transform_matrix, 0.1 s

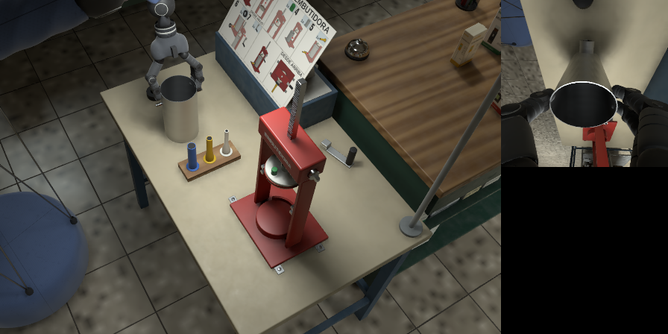R 690 174 191, 13 -26 -96, 88 47 -1, 101, tips 0 -64 177, 15 56 178, -15 62 178. Base. Camera 847 -966 1387, 5 58 -81, 100 0 5
matrix: -0.457 0.880 0.129 0.690 0.841 0.475 -0.259 0.174 -0.289 -0.010 -0.957 0.191; gripper: 0.101; thumb: 0.000 -0.064 0.177; index: 0.015 0.056 0.178; middle: -0.015 0.062 0.178
base: 0.000 0.000 0.000

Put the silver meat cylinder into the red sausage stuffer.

matrix: -0.456 0.880 0.133 0.689 0.841 0.475 -0.260 0.173 -0.292 -0.006 -0.956 0.197; gripper: 0.086; thumb: 0.000 -0.030 0.174; index: 0.015 0.027 0.175; middle: -0.015 0.032 0.176
